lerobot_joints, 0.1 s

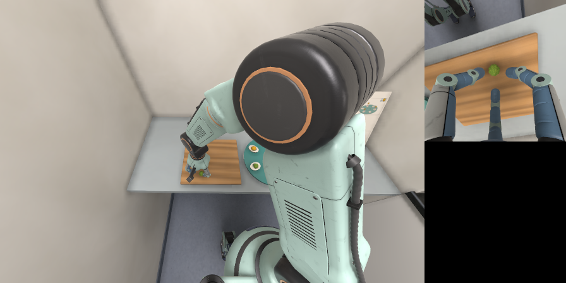R joints -39 25 120 -7 30 2, 321 267 23, 1 1 -100, 73 68 1, 42, tips 0 -29 146, 25 14 146, -25 15 146. Torso joints 310. Base. Head 0 54. Camera 42 210 642, 58 0 -81, 0 -100 0
{"j1.pos": -39.0, "j2.pos": 25.5, "j3.pos": 120.4, "j4.pos": -6.8, "j5.pos": 29.5, "j6.pos": 1.6, "grip.pos": 29, "thumb_x.pos": 0.0, "thumb_y.pos": -28.7, "thumb_z.pos": 146.4, "index_x.pos": 25.0, "index_y.pos": 14.4, "index_z.pos": 146.4, "middle_x.pos": -25.0, "middle_y.pos": 14.6, "middle_z.pos": 146.4, "t1.pos": 309.6, "forward.pos": 0.0, "left.pos": 0.0, "turn_left.pos": 0.0, "pan.pos": 0.0, "tilt.pos": 54.4}

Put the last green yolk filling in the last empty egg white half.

{"j1.pos": -38.9, "j2.pos": 25.6, "j3.pos": 120.5, "j4.pos": -6.5, "j5.pos": 29.3, "j6.pos": 1.3, "grip.pos": 29, "thumb_x.pos": 0.0, "thumb_y.pos": -28.8, "thumb_z.pos": 146.4, "index_x.pos": 25.1, "index_y.pos": 14.3, "index_z.pos": 146.3, "middle_x.pos": -25.2, "middle_y.pos": 14.6, "middle_z.pos": 146.4, "t1.pos": 309.6, "forward.pos": 0.1, "left.pos": 0.0, "turn_left.pos": 0.0, "pan.pos": -0.1, "tilt.pos": 54.4}
